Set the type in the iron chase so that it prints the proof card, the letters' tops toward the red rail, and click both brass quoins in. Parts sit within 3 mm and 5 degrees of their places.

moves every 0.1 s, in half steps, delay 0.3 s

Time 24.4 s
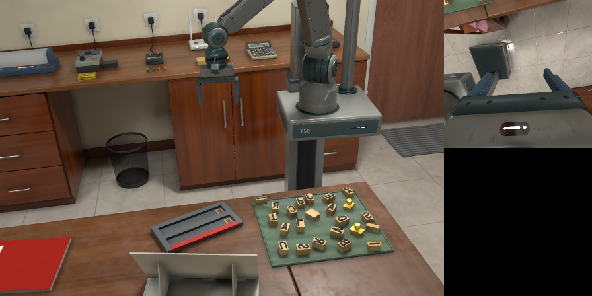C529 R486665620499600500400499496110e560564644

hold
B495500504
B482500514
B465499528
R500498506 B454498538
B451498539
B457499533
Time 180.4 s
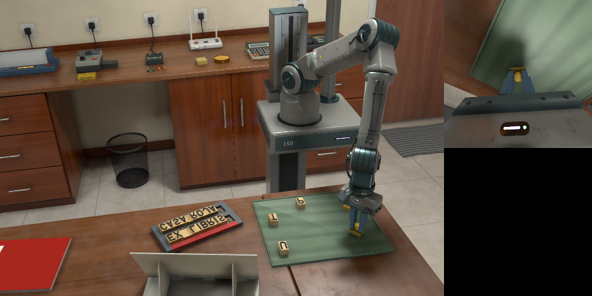C529 R585728524500600500427500569017e602603580

R500472500
R492444503
R454436509499502499500
R412448517500506500500
R385468523501510499500e445468499
R378486525501512499500
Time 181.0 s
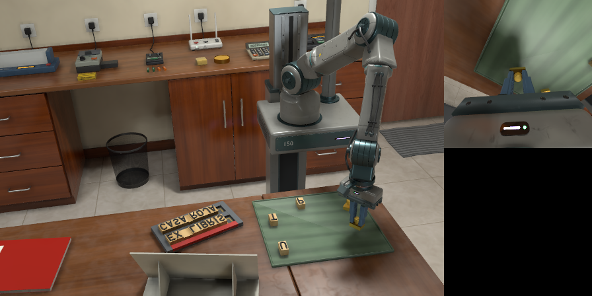C529 R582720525500600500428500569017e600596583

R375496525500514500500
R371498524499514501500
R372500525500512500500
R374500526500512500500
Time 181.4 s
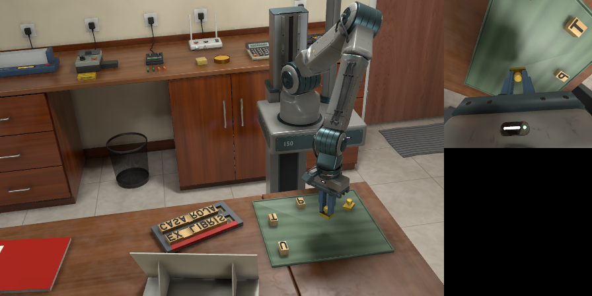C529 R556715530500600500434500575017e587591582

R374500526501514501500
R374498526501514501500e434510481
R374498524500514500500e433514482
R375500522499512501500e428516484
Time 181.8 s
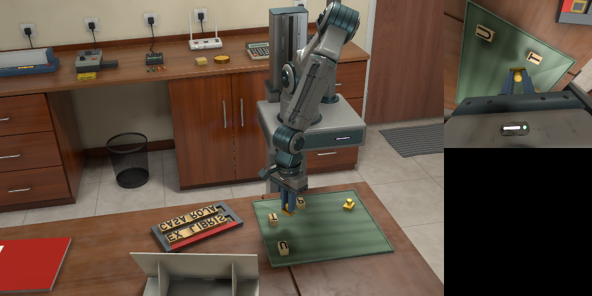C529 R529716536500600500441500581017e571591578

R384504524499512501500e430518485
R398510521500510500500
R424520515500508500500
R449524508
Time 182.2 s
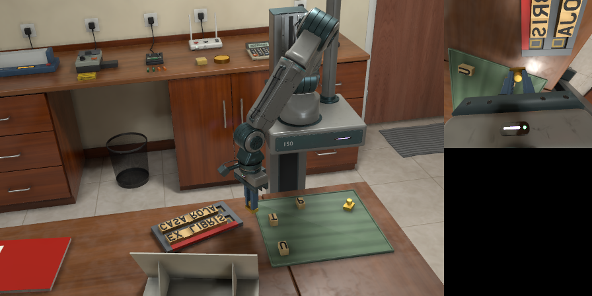C529 R502716541500600500449500586017e556594574

R476516505
hold
hold
hold
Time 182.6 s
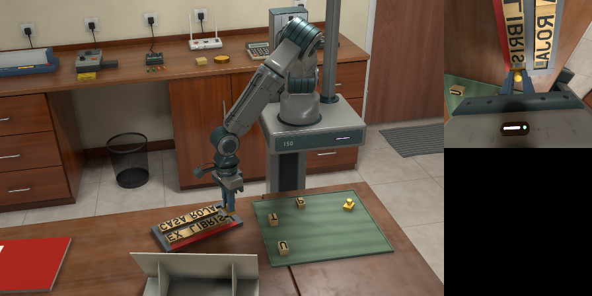C529 R490720544500600500452500588017e546598572

R499508499
R499516499
R499522499
R499524499
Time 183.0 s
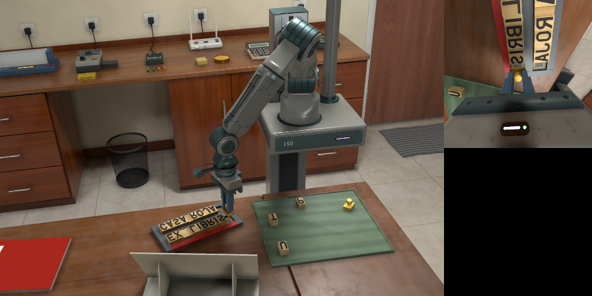C529 R490721544500600500452500588017e546599571

R500522500
R500518500
R500512500
R500506500
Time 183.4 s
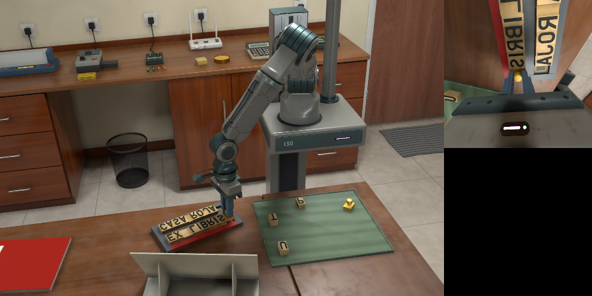C529 R490726544500600500452500588017e544602570

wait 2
R499508499
R499512499
R499516499
R499520499
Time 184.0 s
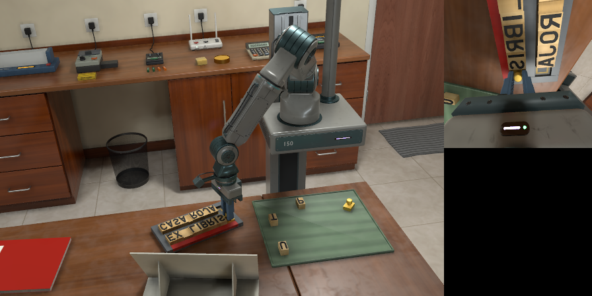C529 R490727544500600500452500588017e544603569

hold
hold
hold
R499508499
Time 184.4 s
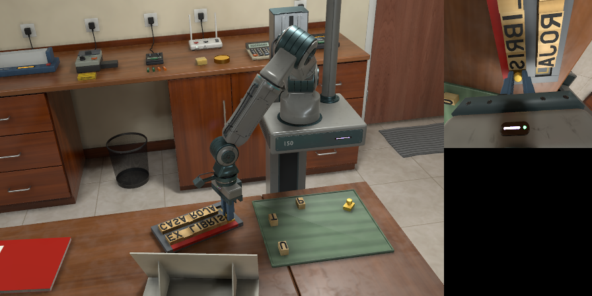C529 R490728544500600500452500588017e543603569

R499500499
R499496499
hold
R497494500
hold
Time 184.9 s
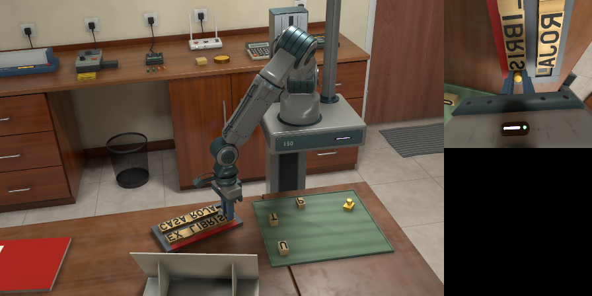C529 R490728544500600500452500588017e544603569

hold
R500498500
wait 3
R500500500500500500511
hold
hold
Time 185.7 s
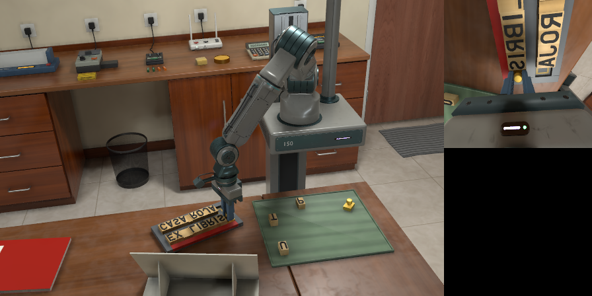C529 R490728544500600500452500588017e544603569

hold
R501490501
R504464501
R524450503500504500500
R570460509500516500500
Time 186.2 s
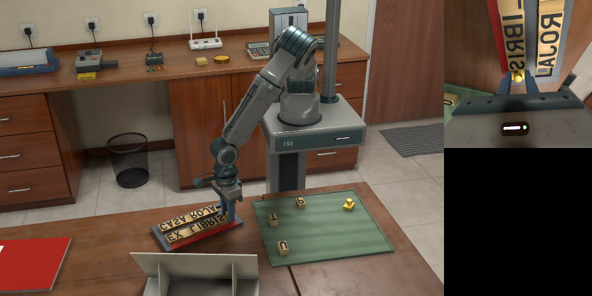C529 R490728544500600500452500588028e544602569

R607478513500530500500
R621490515501540501500
R625498516501544499500e596480519
R625500516501544499500
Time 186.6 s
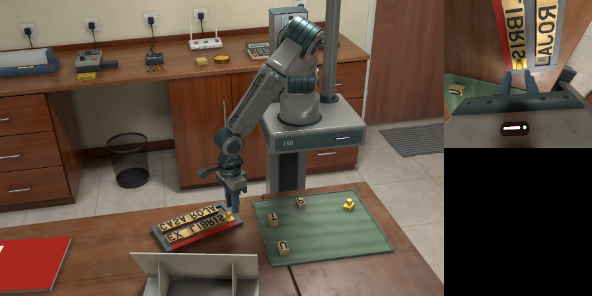C529 R500719545500600500459500591028e555594574

R625500516501544499500
R623500516500544500500
R624500515500544500500
R624500515501546499500
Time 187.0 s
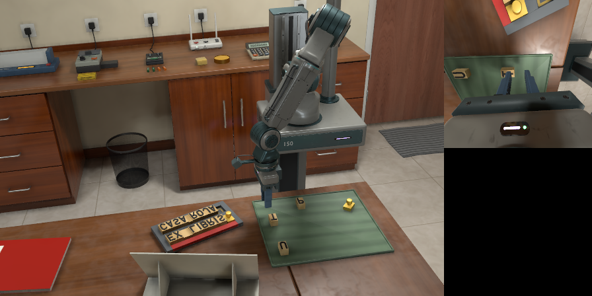C529 R527719548500600500490500600028e575590579

R623502516501546499500e594502545
R623502516501544499500
R620502516500542500500
R610504513500540500500
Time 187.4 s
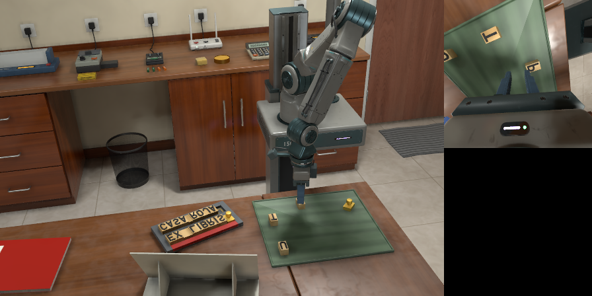C529 R553718551500600500524500597028e594588588

R593508511500532500500
R570514509501520499500
R546514506501510499500
R520510502
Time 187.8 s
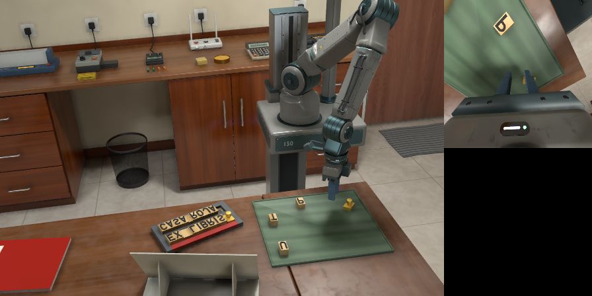C529 R578719553500600500551501586028e610590598

hold
hold
hold
R500508500
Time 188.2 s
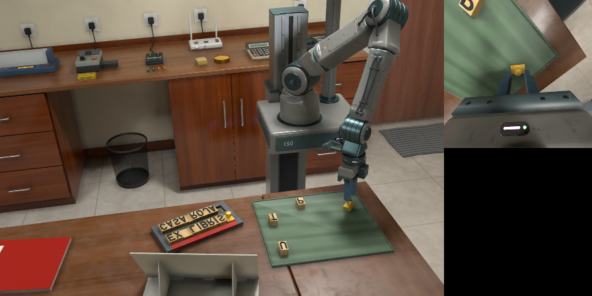C529 R586722554500600500557500582028e614592600

R500518500
R499522499
R499522499e508518488
R500518500e508516491
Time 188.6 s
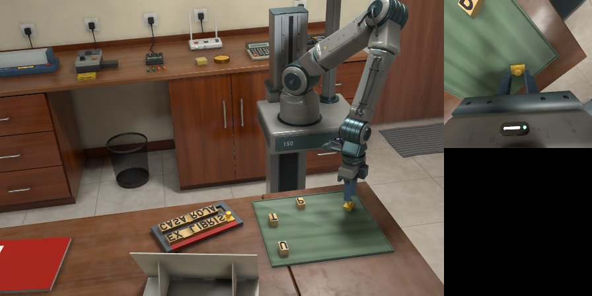C529 R586723554500600500557500582028e614593598

R500512500e504508493
R499506499e500504494
Re500502497
R500502500
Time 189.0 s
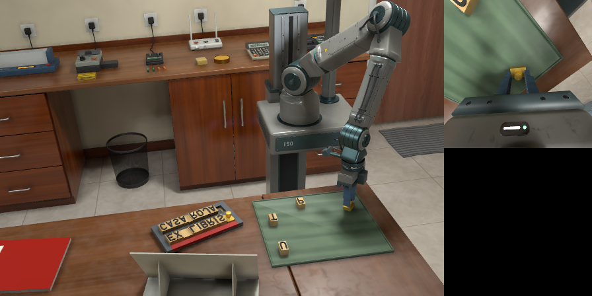C529 R586727554500600500557500582028e615596596

R500500500500500500482
R500500500
hold
hold
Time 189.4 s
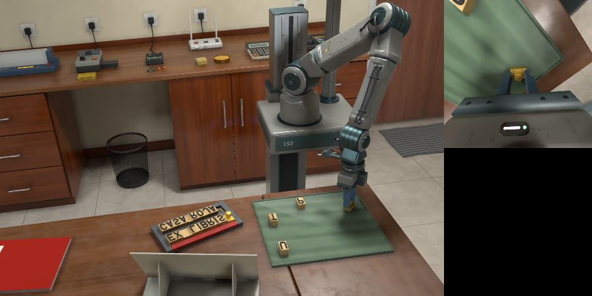C529 R586728554500600500557500582025e615596596

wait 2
R500474500
R493448502
R459438504500494500500
R421446501500486500500
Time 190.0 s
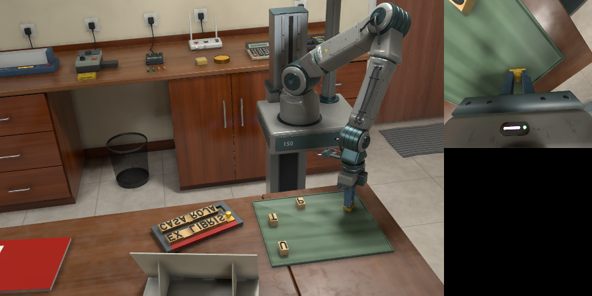C529 R586728554500600500557500582017e615595597

R394466498500474500500
R381486501500464500500
R378496501500460500500
R378498501500460500500e420494455
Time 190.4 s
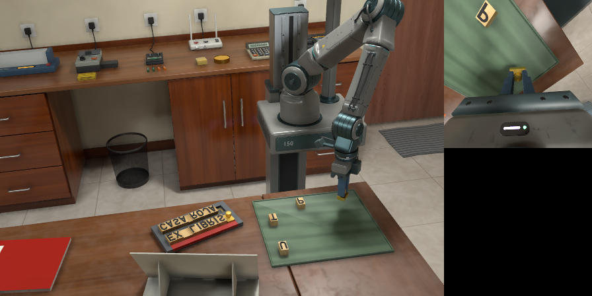C529 R575716554500600500551500586017e605586598

R378500501499460501500
R377500502499460501500
R377498502500458500500
R378498501500458500500
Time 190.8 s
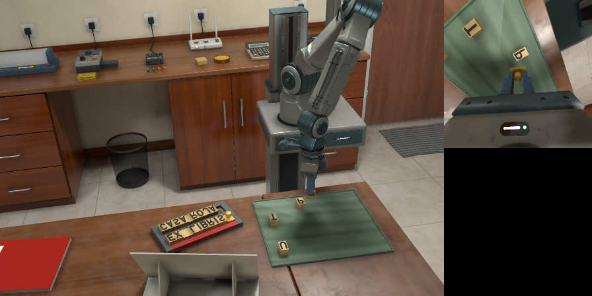C529 R549715555501600500524500597017e586585588

R378500501499460501500
R378500501499460501500
R377498502500460500500e417518482
R380500502500460500500e420522482
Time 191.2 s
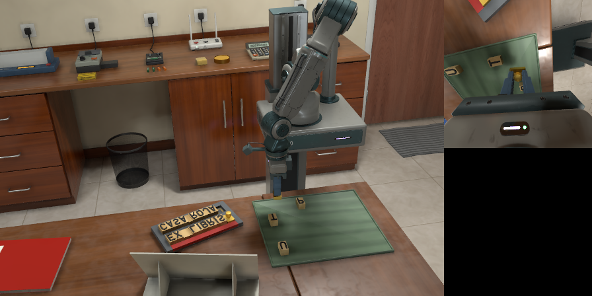C529 R523715556500600500493500600017e566586582

R391504501499464501500
R405510501499470501500
R432520501500480500500
R455526500500488500500
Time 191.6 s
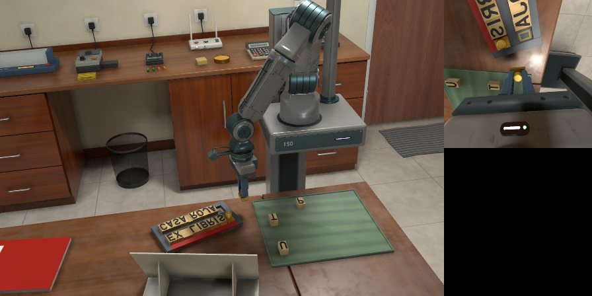C529 R497715556500600500465500594017e548590578

R479518500
hold
R500498500
hold
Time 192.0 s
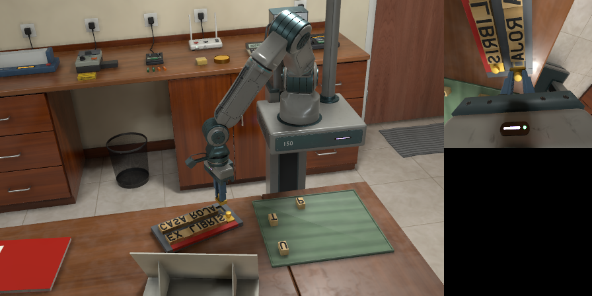C529 R483720557501600500452500588017e539595576

hold
R501506499
R501514499
R500520497
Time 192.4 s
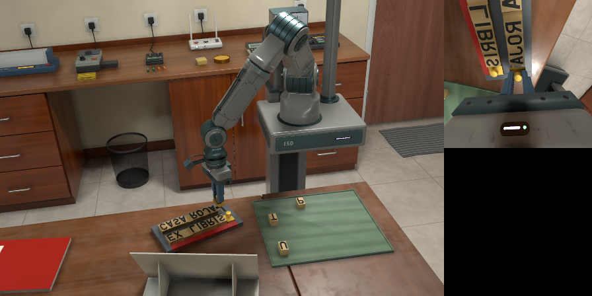C529 R483720557500600500452500588017e539595576

R499524499
R499522501
R500518500
R501512501
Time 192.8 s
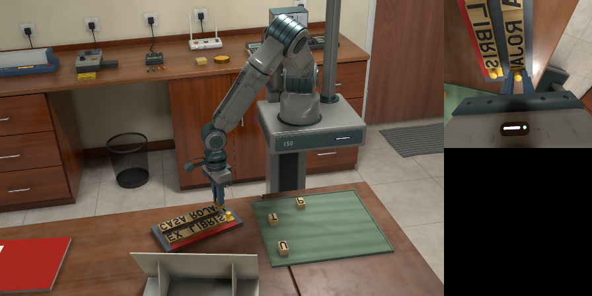C529 R483723556501600500452500588017e537597575

R500508500
hold
hold
R500508500
